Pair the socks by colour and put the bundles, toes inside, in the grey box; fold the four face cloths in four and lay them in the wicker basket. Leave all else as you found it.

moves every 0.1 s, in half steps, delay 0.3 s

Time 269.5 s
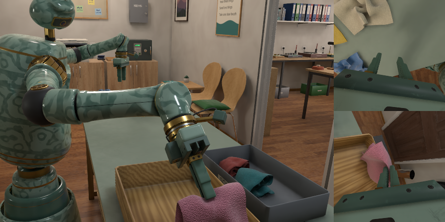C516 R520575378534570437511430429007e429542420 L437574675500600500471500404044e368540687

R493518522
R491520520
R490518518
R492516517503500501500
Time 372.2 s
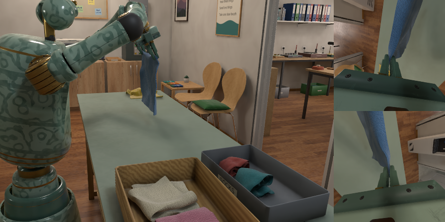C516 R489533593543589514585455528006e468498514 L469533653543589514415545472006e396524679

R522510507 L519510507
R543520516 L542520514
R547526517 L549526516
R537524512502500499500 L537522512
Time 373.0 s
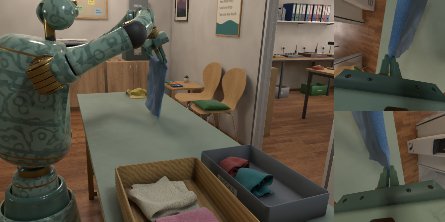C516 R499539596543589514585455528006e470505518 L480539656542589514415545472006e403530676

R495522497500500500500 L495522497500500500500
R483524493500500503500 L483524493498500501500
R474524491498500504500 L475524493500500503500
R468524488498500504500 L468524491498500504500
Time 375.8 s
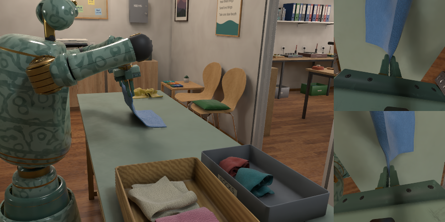C516 R461576583518598506593481531006e476515512 L441576643518598506407519469006e378540685

R474528491498500507500 L475528493498500507500
R476530491498500507500 L476528491498500507500
R476530491498500507500 L476530491498500507500e492518499
R479528492498500507500 L479530492497500505500
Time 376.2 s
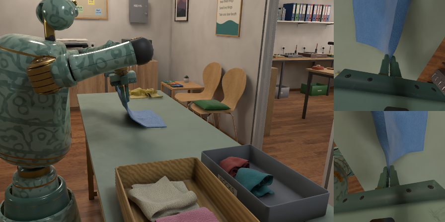C516 R455582582513599504594487531006e477519513 L435582642512599504406513469006e375542686

R488518495498500504500 L488518495
hold
hold
hold
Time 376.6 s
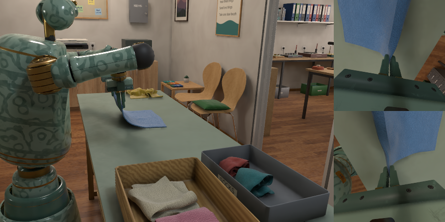C516 R451588580508600503595491531006e477522514 L431588640509600503405509469006e373545686

hold
R512498508500500503500 L509498508500500503500
R524498516498498504500 L522498513500500506500
R530498516497498505500e503518503 L529500515498498507500
R530498516500500506500 L526500514497498505500
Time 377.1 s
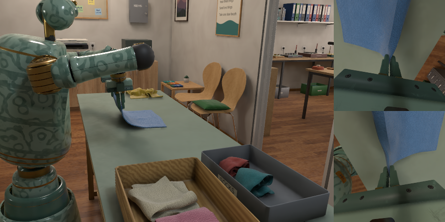C516 R452588581508600503595492531006e477523514 L432588641508600503405508469006e373545686

R529498515500500506500 L526498514498500504500
R530498513498498504500 L527498513500500506500
R532500512498498504500 L529500512500498506500
R530502510498500504500 L530500510498498504500
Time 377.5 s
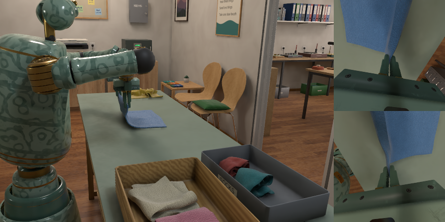C516 R459588584503600501595497532006e478526514 L438588644503600501405504468006e378546685

R530504510498500504500 L529504509498500504500
R530506510500500506500 L529508509498500504500
R530510510 L530510510498500504500
R530510510500500503500 L530510510
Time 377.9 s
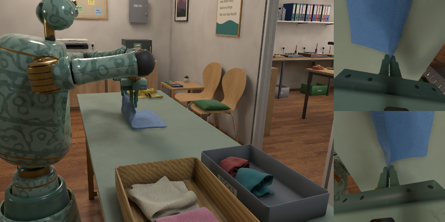C516 R466588587499600499594501533006e478528516 L445588647499600500406499467006e384546684

R529510512498500504500 L528510510500500503500
R528512510 L528510510500500503500
R528514510500500503500 L528512510500500503500
R529514509500500503500 L528514510500500503500
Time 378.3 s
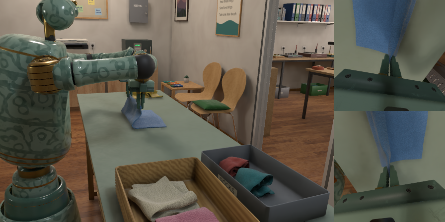C516 R473591589496600498594505533006e477532517 L452591649496600499406496467006e390548682

R528514510500500503500 L528514507500500503500
R526516509 L526516509498500501500
R526518509498500501500 L525518510498500501500
R524520509500500503500 L524518509500500503500
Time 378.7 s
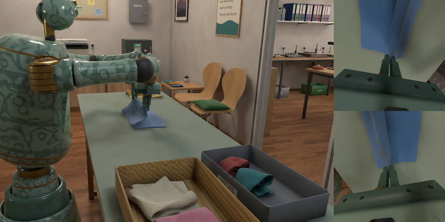C516 R479594592493600498594507533006e477535520 L458594651493600498406493467006e396550679

R524520509500500503500 L524520509500500503500
R524520509 L522520507500500503500
R521522508498502501500 L521520506
R519524507500502503500 L519524507498500501500
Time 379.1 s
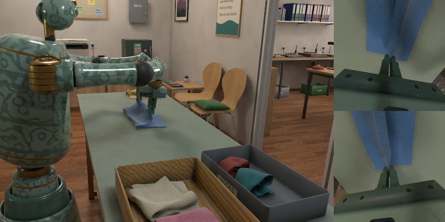C516 R485599593491600497594510533006e475539524 L464599653491600497406490468006e400553676

R519526507500500503500 L519526507498500501500
R518526505 L518524505500500503500
R511514504 L511514504
R503504500500500500500
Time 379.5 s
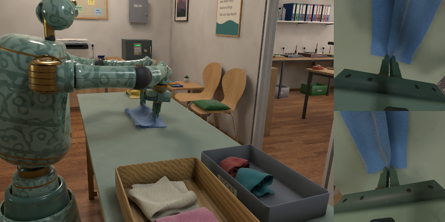C516 R489604595488599496594512532006e473544528 L469604655489599496406488468006e404556673

hold
hold
hold
hold
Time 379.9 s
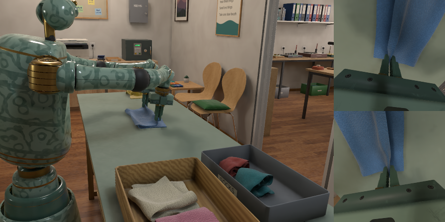C516 R491606596488599496594513532006e472545530 L470606655488599496406487468006e406556672

L499498498
L499496498
hold
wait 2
R504508502 L506510500
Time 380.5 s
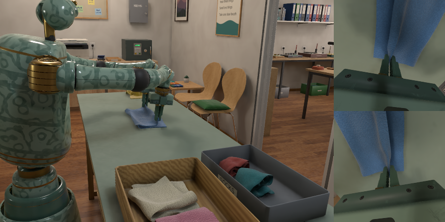C516 R491606596488599496594512532006e472545530 L470606655488599496406487468006e406556672

R508518503 L511518504
R508520503500500503500 L511520504498500501500
R507516502 L510514505
R507508502 L510508502501500502500
R508502503500500500509 L510502502501500502509
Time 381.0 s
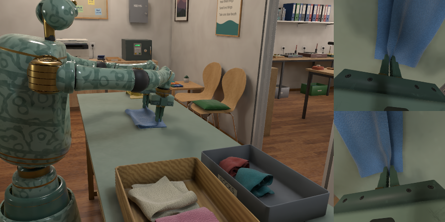C516 R492609596488599496594513532006e471547532 L472609656488599496406487468006e407558670

R510500502 L508498503
R508498503500500500509 L508498503500500500509
R508496503 L507496502
R507496502500500500508 L507496502500500500508
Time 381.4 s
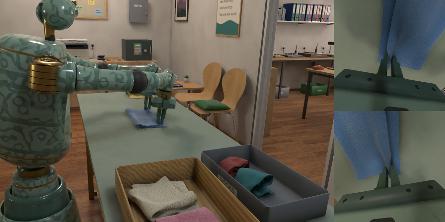C516 R494611597487599496594514532015e469548535 L474610657486599496406486468015e410558668

R506494500500500497500 L507494502500500497500
R504490502500500494504 L506490500502500496504
R504478502503500492500 L503478500503500492500
R503464500505500490505 L503466500504500489504
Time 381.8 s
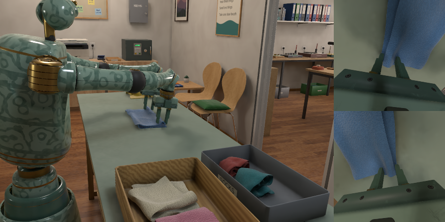C516 R496610597486599496594514532032e468548537 L476610657486599495406486468032e411558667

R502452499504500489500 L501452502504500489500
R501450502502500490500 L501448502502500490500
R500468500 L500468500
R499488498502500499500 L500488500502500499500
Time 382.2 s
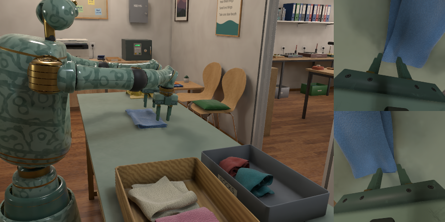C516 R497604598493600498594507533041e471543532 L477604658493600498406493468040e409555670

hold
hold
R502486469500514500500 L498492480502486499500
R506476437502528499500 L501484459502472496500
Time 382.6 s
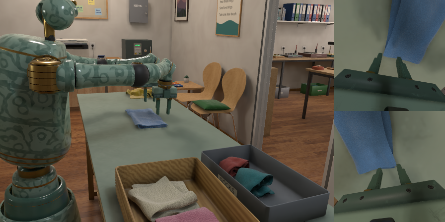C516 R497599598497600499594503533041e472541531 L478599658497600499405496468040e408553671

R506474422504534499500e536470407 L505480451503468495500
R503474425503534500500 L503482452503468497500
R502476429501534502500 L503488455503468497500
R503478431503534500500 L503488455502468496503e513494491
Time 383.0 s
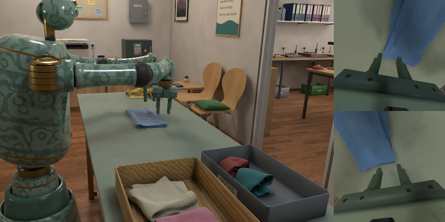C516 R498596589498600501598502520041e478537517 L478597652499600500411499455040e409551671

R503478431503534500500 L503488452502468496500
R501478435503534500500 L505490451502468496500
R501480438502534499500 L505494451505468496500
R503484439500534500500 L503496452503468497500
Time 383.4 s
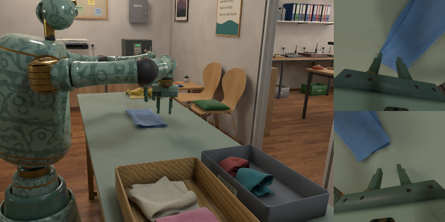C516 R499591574500600504600500494041e481532499 L479594642501600502425502434043e412549669

R501486443501534502500 L505494451502468496500
R501486446503534500500 L505496451502468496500
R501488446502534499500 L505498451503466497500
R499488448503534497500 L503502449504466499500
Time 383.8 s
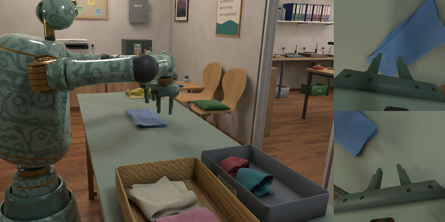C516 R500587561502600506595500468041e480528485 L480593631503600505443506418043e417546665

R497488452503532497500 L505504448503468500500
R499490453502532499500 L506504449503468500500
R499490453502534499500 L506504449504466499500
R499490456503534497500 L505508448504466499500
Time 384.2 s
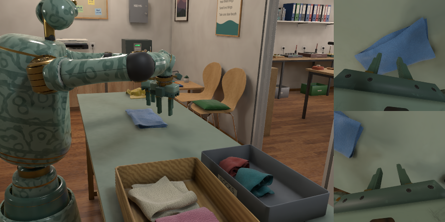C516 R500585549506600508583499445041e477525473 L481593620502600509466509406043e423542659

R497492457503532497500 L505510448502468499500
R498492459502532499500 L506512447502468499500
R497492460502534499500 L506512447504468499500
R497494463503534497500 L506514447504468499500
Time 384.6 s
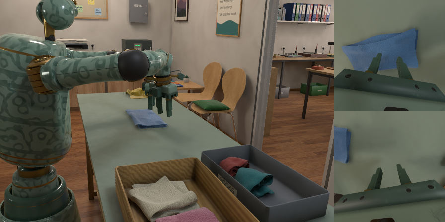C516 R500583539510599508567499425041e474523463 L482595609500599512491512401043e430540651

R495496464503532497500 L505516445503466497500e523504453
R496496469500530497500 L505516448502468499500
R497498481499518498500 L502510469502482499500
R498498494500506500500
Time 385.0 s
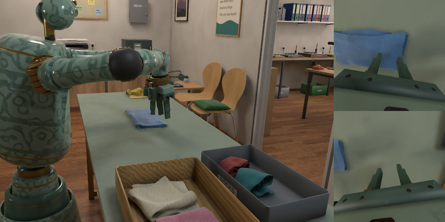C516 R499582531514599508545500411041e470522456 L484598597497599515516515403043e436539640

L500500500
hold
hold
L497522503498500501500
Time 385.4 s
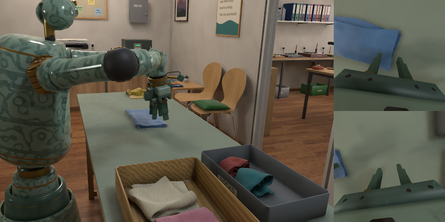C516 R499581527516598506535500406041e469522454 L484600591496599515528516405043e437539636

L495544507497500500500
L497546505
L498534501499500498500
L500526500
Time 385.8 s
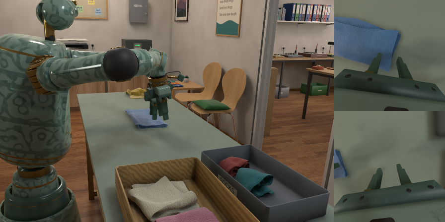C516 R499581527516598506535500406041e469522454 L484604592495599515528515405043e437542637

L498520501
L498516501
L498510501
hold
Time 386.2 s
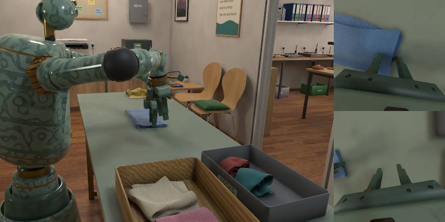C516 R499581527516599506535500406041e469522454 L484611592496599514528514405043e436547637

R500500500
hold
hold
L497504503501500502496
L497504505503500500491
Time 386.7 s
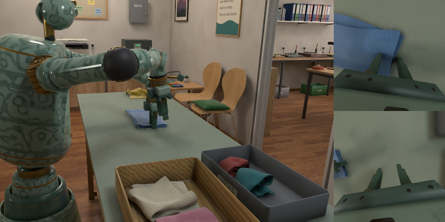C516 R499581527516599506535500406041e469522454 L484612592496599513528514405042e436547637

L498504507503500500500
L497504508504500502492
L496504511
L497504508504500502494
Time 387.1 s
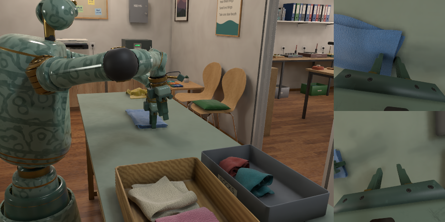C516 R499581527516599506535500406041e469522454 L484612593496599514528515405034e436547637

L497504508507500502500
L497504508507500502494
L497504508507500502500
L497504508505500503494
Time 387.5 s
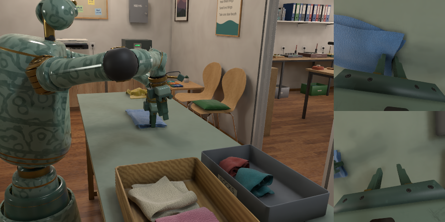C516 R499581527516598506535500406041e469522454 L484612594495598518528518406021e437546636

L497504508504500502500
L497504505503500500496
L498504507
L498506507501500502500
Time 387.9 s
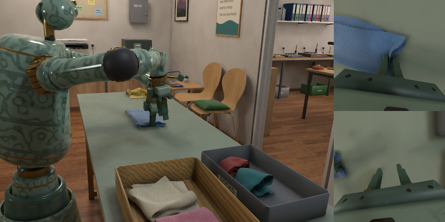C516 R499581527516598506535500406041e469522454 L483612595494597522527523407011e437546635

hold
L497504505
hold
hold
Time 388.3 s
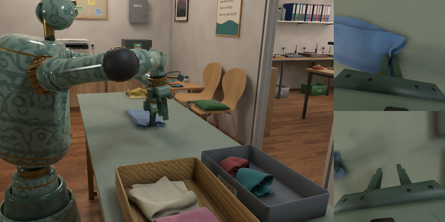C516 R499581527516598506535500406041e469522454 L483612596493597523527524407009e437545635

hold
L497488508493500498500
L496472511486500496500
L495462512482500495500
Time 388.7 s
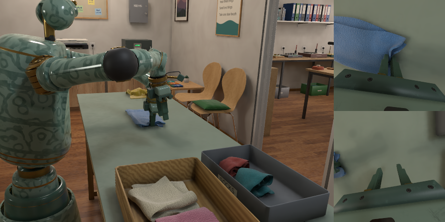C516 R499581527516598506535500406041e469522454 L483612596493597523527524407008e437545635

L494460511482500495500
L495462512485500495500
L496464514483500496500
L493466517483498496500
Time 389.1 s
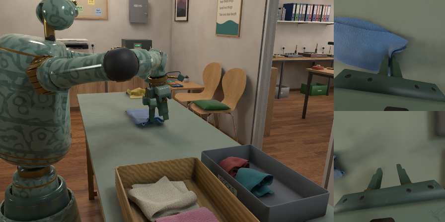C516 R499581527516599506535500406041e469522454 L482605599497599511528511405008e433543645

L492466518483498496500
L492468521483498496500
L490470525485498495500
L490470528485500495500
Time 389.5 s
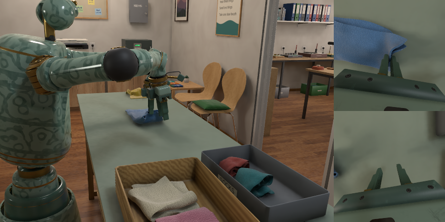C516 R499581527516599506535500406041e469522454 L481597602501600498529498404008e428541653

L491474526483500496500
L495484515
hold
L499498498
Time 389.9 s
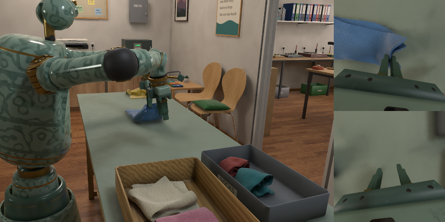C516 R499581527516599506535500406041e469522454 L479591608504599486529486405008e421541662

hold
hold
L492492515493500498500e480512517
L488484529486500496500
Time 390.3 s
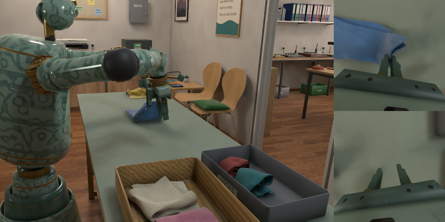C516 R499581527516599506535500406041e469522454 L479590608504599485529485406008e421541663

L486484536483500493500
L486488536485500495500
L486492536485500495500
L486494536483500496500
